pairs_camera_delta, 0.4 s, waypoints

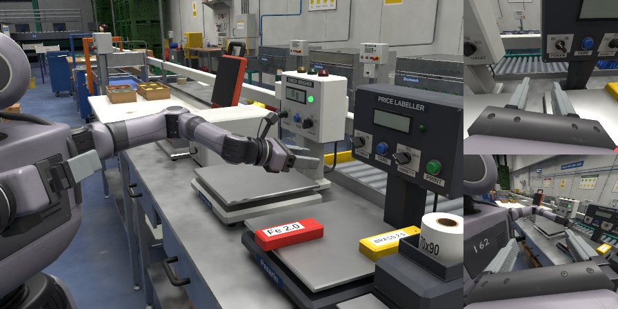R -235 22 567, 20 -23 95, 94 -24 -26, 94. L 199 10 1075, 92 11 38, 29 45 -84, 44. Camera 543, -3 -95 -30

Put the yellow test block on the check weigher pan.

R: position x=+0 y=+0 z=+0 | L: position x=+23 y=+47 z=-92 rotation rx=-4.6 ry=+0.3 rz=+3.4 grip=+10
